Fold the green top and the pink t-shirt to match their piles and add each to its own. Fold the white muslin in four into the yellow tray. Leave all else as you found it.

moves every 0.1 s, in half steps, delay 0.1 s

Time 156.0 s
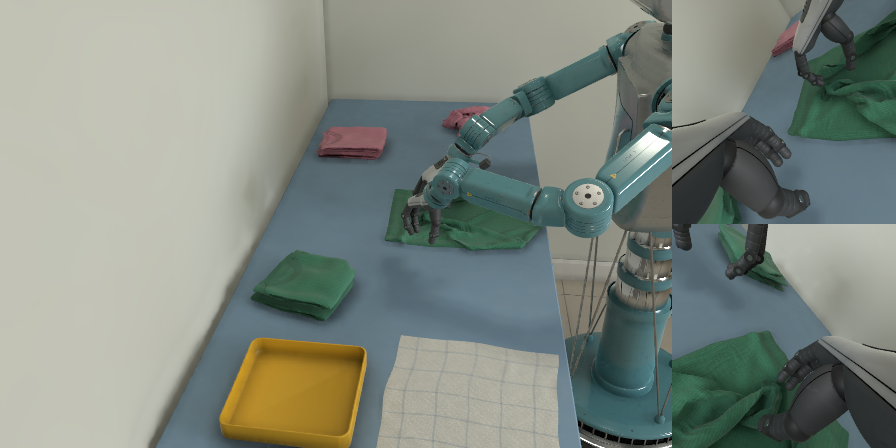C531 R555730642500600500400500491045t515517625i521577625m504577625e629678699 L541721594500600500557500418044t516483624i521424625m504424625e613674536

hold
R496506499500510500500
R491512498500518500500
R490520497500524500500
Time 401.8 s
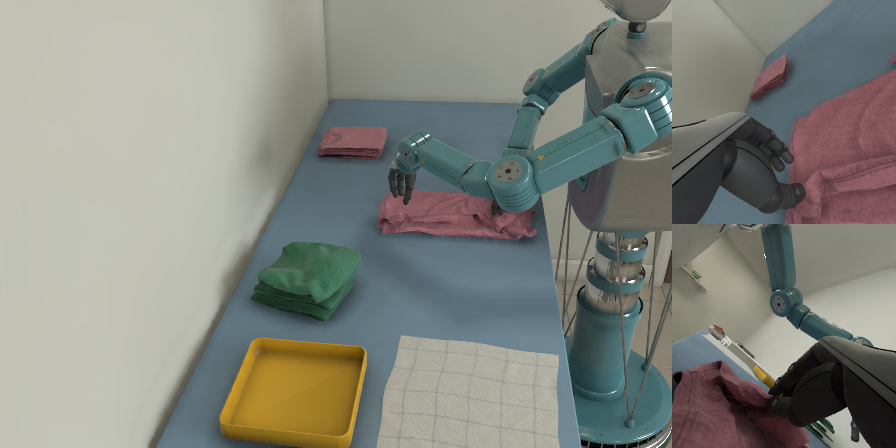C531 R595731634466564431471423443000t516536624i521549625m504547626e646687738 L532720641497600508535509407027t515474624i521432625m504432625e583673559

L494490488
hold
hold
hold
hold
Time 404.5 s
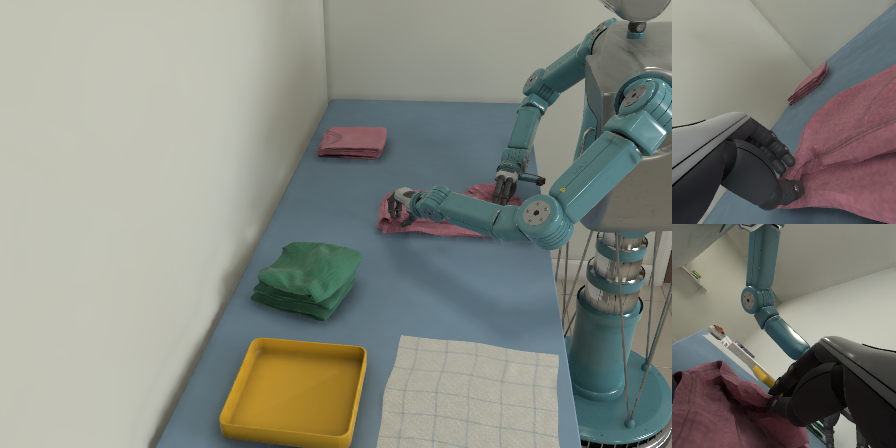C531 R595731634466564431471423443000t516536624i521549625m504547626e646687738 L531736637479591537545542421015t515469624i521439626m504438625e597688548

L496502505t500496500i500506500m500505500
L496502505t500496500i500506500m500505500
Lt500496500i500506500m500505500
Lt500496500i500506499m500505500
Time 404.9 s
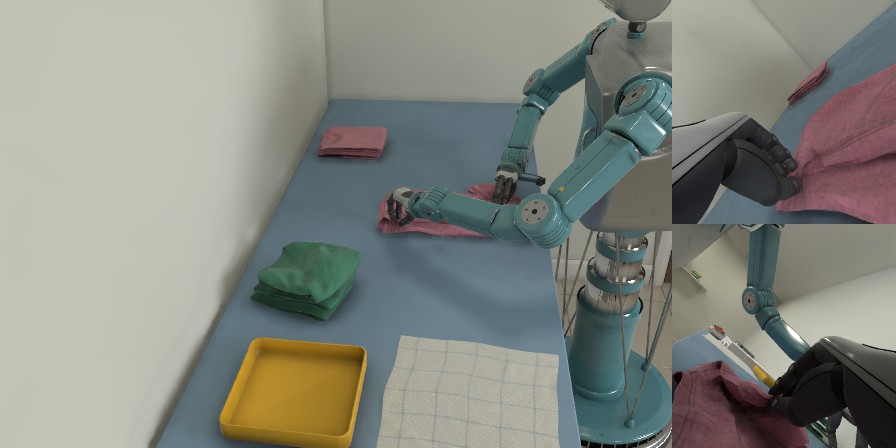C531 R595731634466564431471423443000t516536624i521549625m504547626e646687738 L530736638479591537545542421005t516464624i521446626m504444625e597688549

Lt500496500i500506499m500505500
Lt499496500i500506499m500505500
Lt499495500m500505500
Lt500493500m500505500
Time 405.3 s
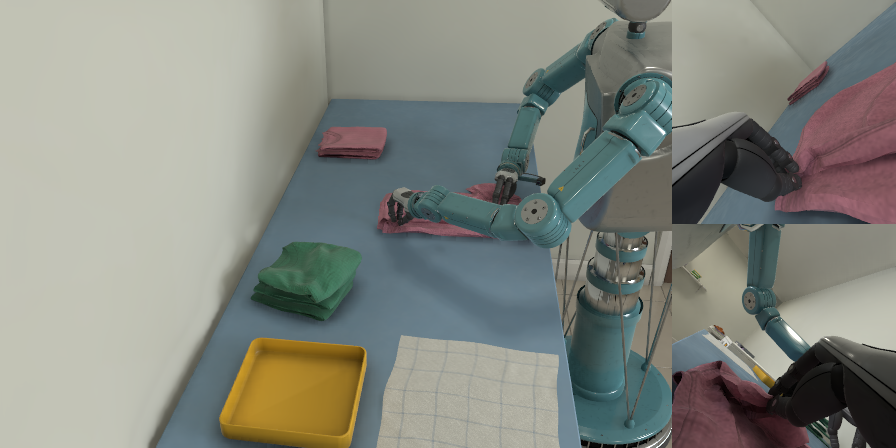C531 R595731634466564431471423443000t516536624i521549625m504547626e646687738 L530736638479591537545542421000t515464625i521449626m504450625e597688549

Lt501491497i499507498m500502499
Lt503477491i498516493m501506496
Lt504465483i497524488m501511493
Lt505461480i497526486m501512493
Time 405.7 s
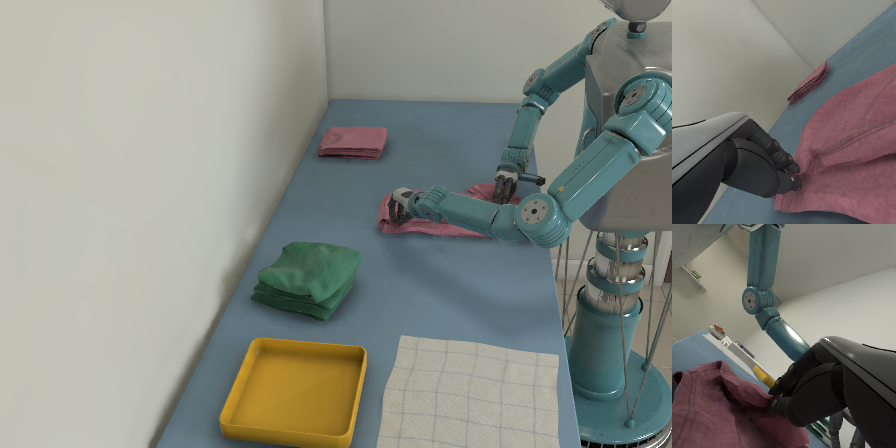C531 R595731634466564431471423443000t516536624i521549625m504547626e646687738 L530736638479591537545542421000t515463625i521450626m505452625e597688549

hold
hold
L500496503498500499500
L499490504495500496500
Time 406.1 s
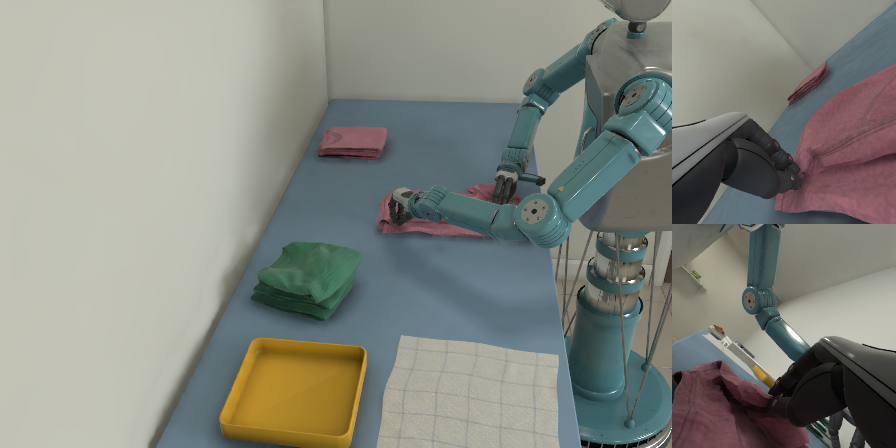C531 R595731634466564431471423443000t516536624i521549625m504547626e646687738 L530736638479591537545542421000t515462625i521450625m504453624e597688549

L497484507493502497500
L492482509489500494500
L490484515486500492500
L487486520482500491500
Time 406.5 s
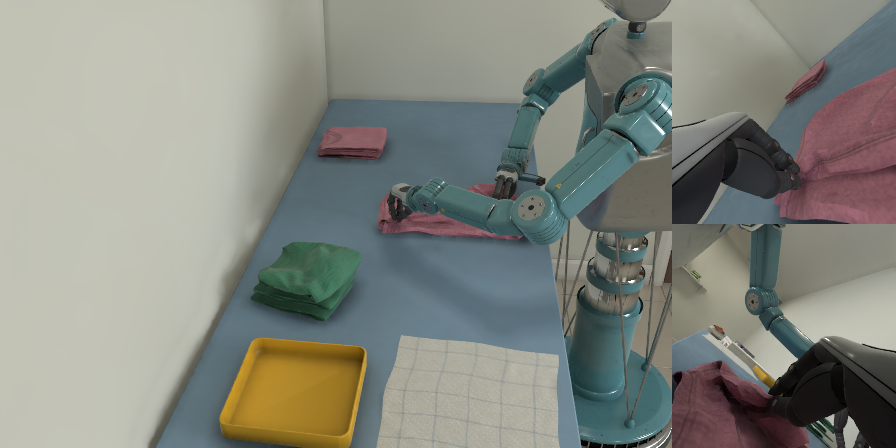C531 R595731634466564431471423443000t516536624i521549625m504547626e646687738 L529733640484594530546534418000t515462625i521450626m504453624e593686552

L486492524479500488500
L484496526479500488500
L484500526479500488500
L483500525479500488500
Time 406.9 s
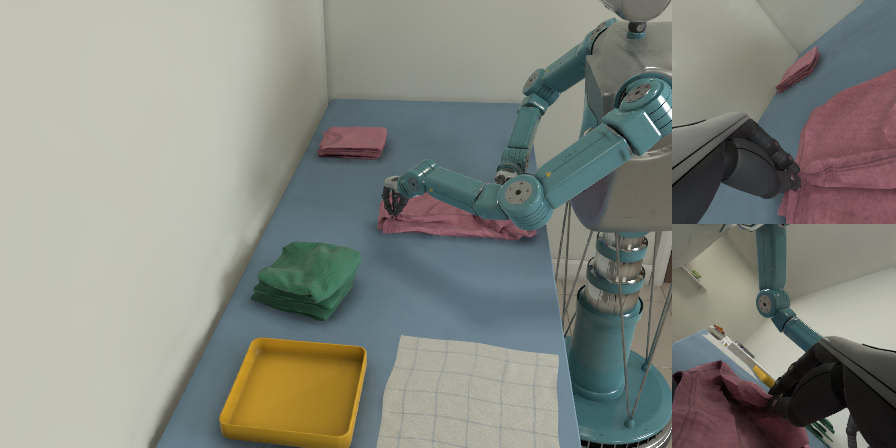C531 R595731634466564431471423443000t516536624i521549625m504547626e646687738 L526732644492598516548518414000t515462625i521450626m504453624e587680563

L484502526480500489500
L486508524482500491500
L488512521485500493500
L491516518487500494500
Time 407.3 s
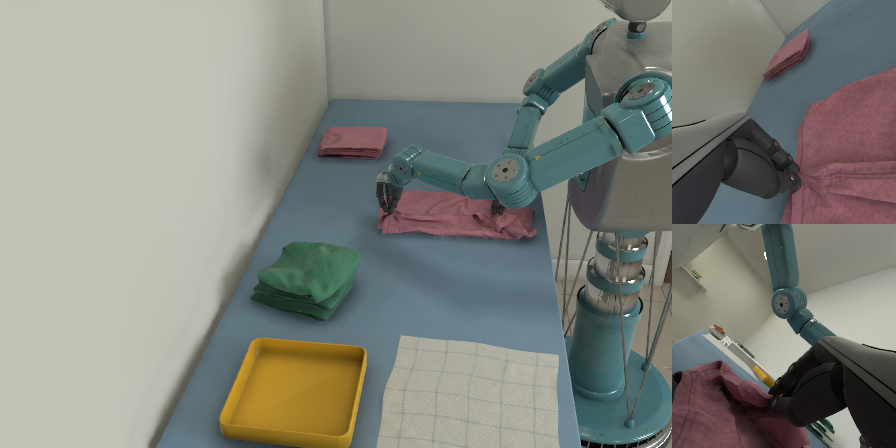C531 R595731634466564431471423443000t516536624i521549625m504547626e646687738 L523734649499600503549503413000t515462625i521450626m504453624e584675576

L493514512491500495500
L495512509493500497500
L496508505
hold
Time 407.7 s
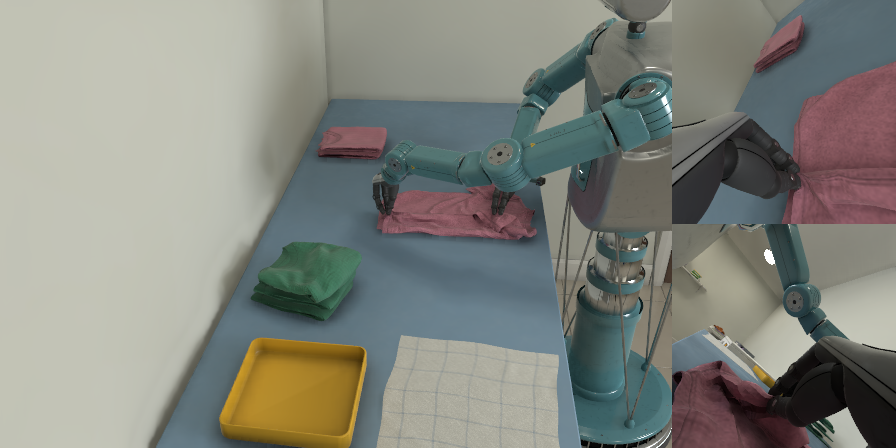C531 R595731634466564431471423443000t516536624i521549625m504547626e646687738 L522736651502600497549497413000t515462625i521450626m504453624e584672585

hold
hold
hold
L499500502t505463481
L497502503t504471487i498518491m500504497
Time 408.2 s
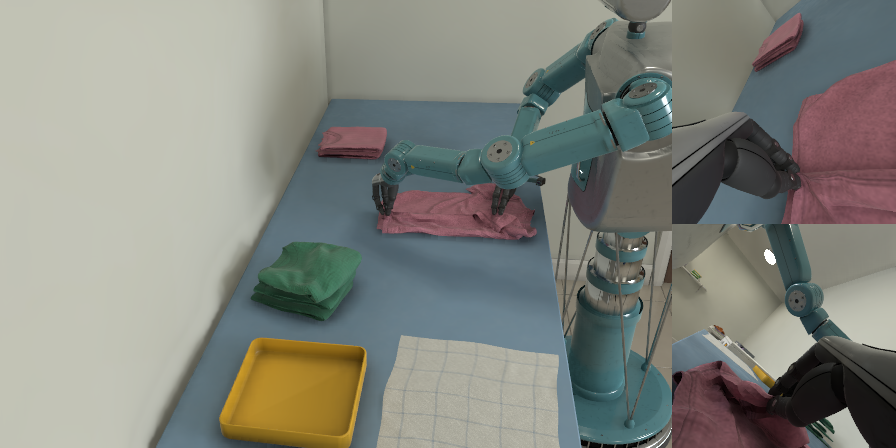C531 R595731634466564431471423443000t516536624i521549625m504547626e646687738 L522736651502600497549497413000t515462625i521450626m504453624e584672585

L499502504t501491496i500499499m500492500
L499502504t500507499i500487500m500487500
L497502503t500512499i500484500m500482501
L496500505t501514500i500485499m500485501
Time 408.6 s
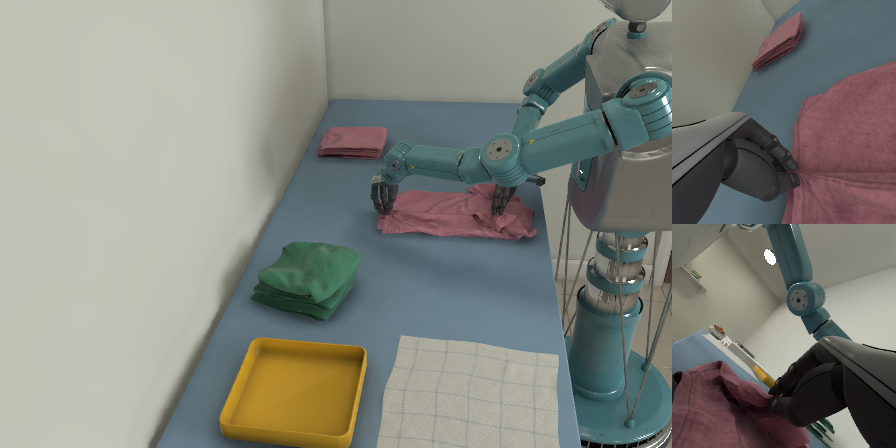C531 R595731634466564431471423443000t516536624i521549625m504547626e646687738 L522737652502600497549497413016t515468624i521437626m504438624e585671587

L498500506t500507501i500494500m500493501
L499502504
L499502502i500502500
Lt500499500m500501500
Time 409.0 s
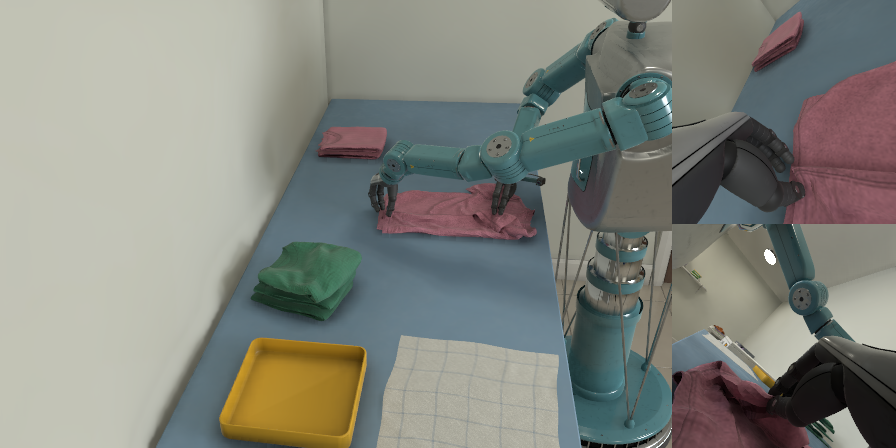C531 R595731634466564431471423443000t516536624i521549625m504547626e646687738 L521737652502600497549497413024t515473625i521434625m504434625e585670589

hold
hold
L500488500t500502500i500498500m500498500
L501476498504502501500e488496467
L505464494506504502500m500498500e486498447
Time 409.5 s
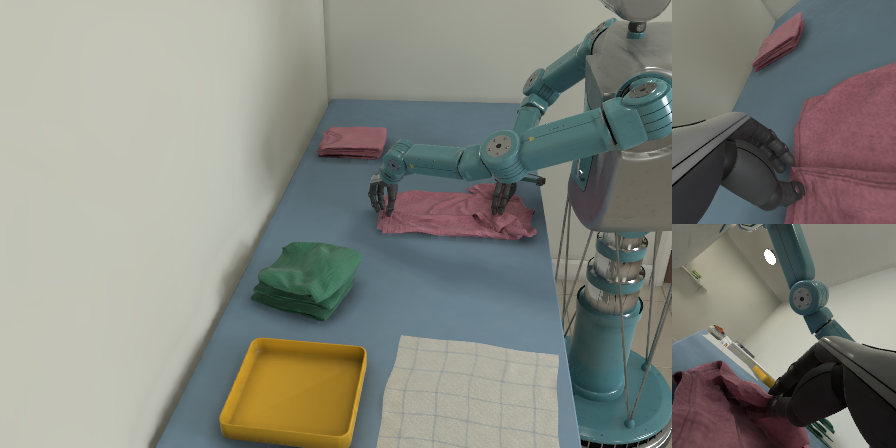C531 R595731634466564431471423443000t516536624i521549625m504547626e646687738 L521734653501600498548498413025t515473625i521433625m504433625e584670586

L509460489507504503500
L514452486507506503500
L520452478506508502500
L528454466502510501500
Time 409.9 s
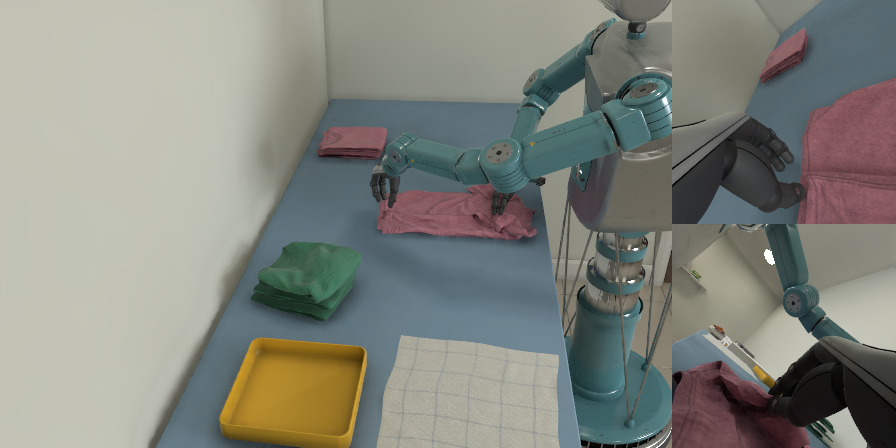C531 R595731634466564431471423443000t516536624i521549625m504547626e646687738 L524725650498600503545503411027t515474625i521433625m504432625e582670573

L532458457500510500500
L536462452501510498500
L540468450501510498500
L543472447498510499500
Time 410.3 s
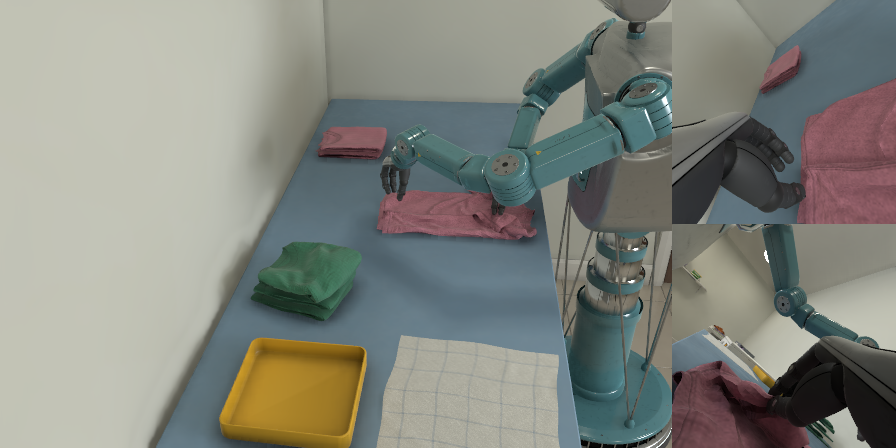C531 R595731634466564431471423443000t516536624i521549625m504547626e646687738 L530718641498600504539504408027t515474625i521433625m504432625e582670558

L544476448498510499500
L546480450501510498500
L549484449501510498500
L552486452498510499500
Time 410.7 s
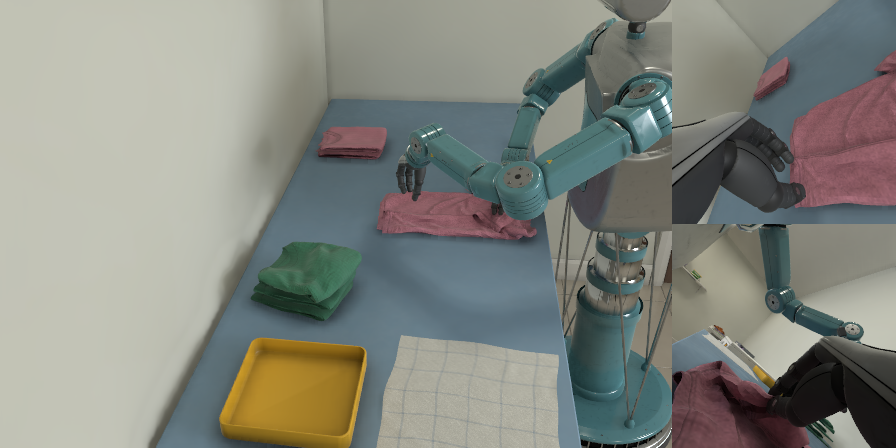C531 R595731634466564431471423443000t516536624i521549625m504547626e646687738 L540713631499600504532504405027t515474625i521433625m504432625e586670544

L555490454497510497500
L557492458497510497500e521488445
L558492460498512499500
L560494461498512499500
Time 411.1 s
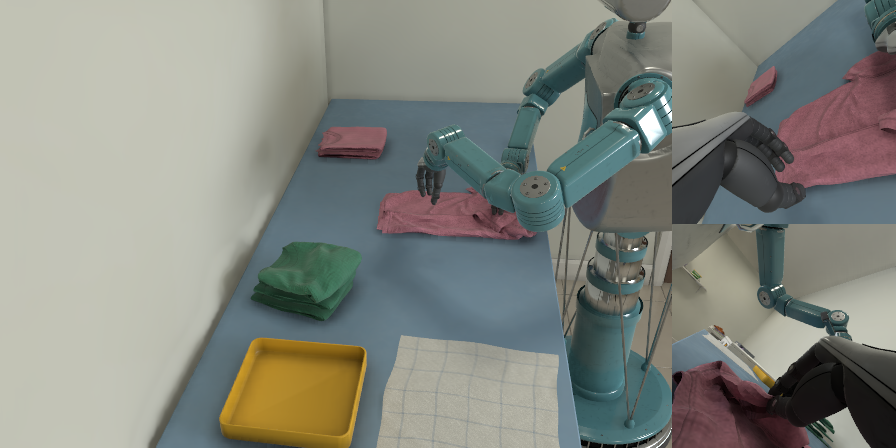C531 R595731634466564431471423443000t516536624i521549625m504547626e646687738 L552711621499600502526502403027t515474625i521433625m504432625e590668532

L560494461498510499500
L558496467498510499500
L554496471498508499500
L547498476497508497500
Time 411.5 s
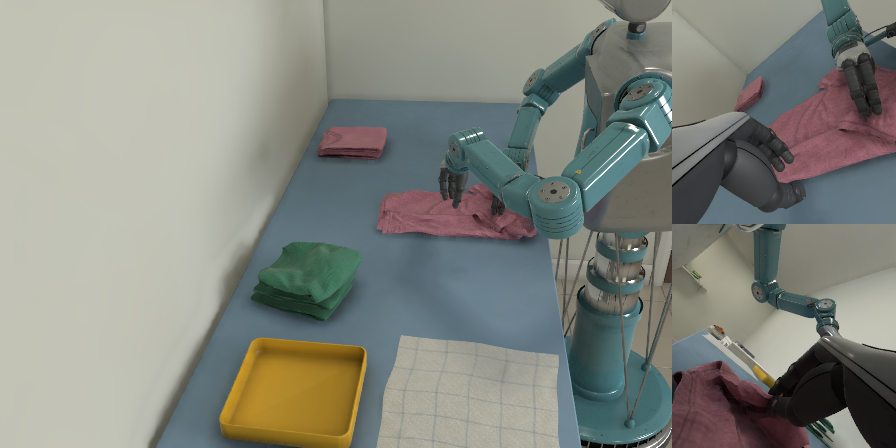C531 R595731634466564431471423443000t516536624i521549625m504547626e646687738 L564710613499600501518502402027t515474625i521433625m504432625e596666523

L540498479498506499500
L535500482498506499500
L528500487
L516500493
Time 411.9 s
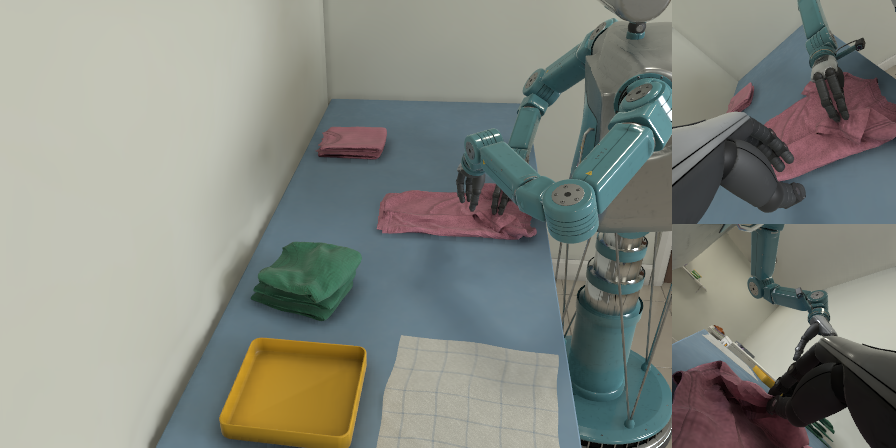C531 R595731634466564431471423443000t516536624i521549625m504547626e646687738 L573709609500600500514500401027t515474625i521433625m504432625e600665518

hold
hold
hold
R501504506505500497500 L499500502500502500500
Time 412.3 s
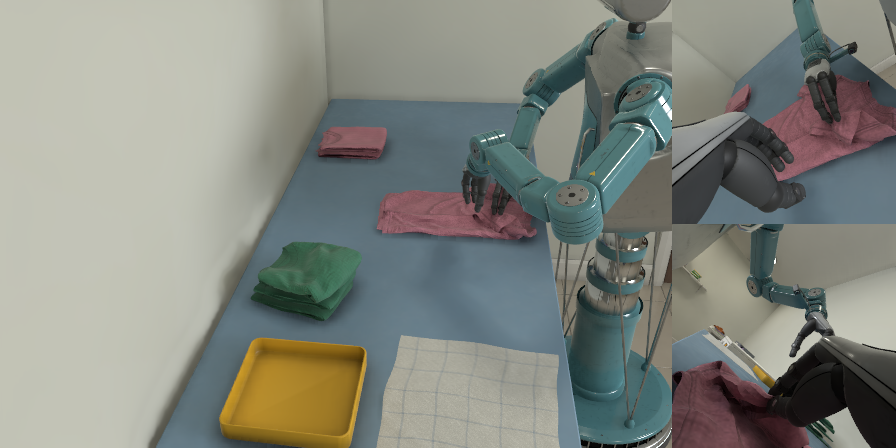C531 R595731634466564431471423443000t516536624i521549625m504547626e646687738 L574709608500600500514500401027t515474625i521433625m504432625e600665518

R501510511509500495500
R502512514509500495500
R502512514509500495500 L500500500
R501508511
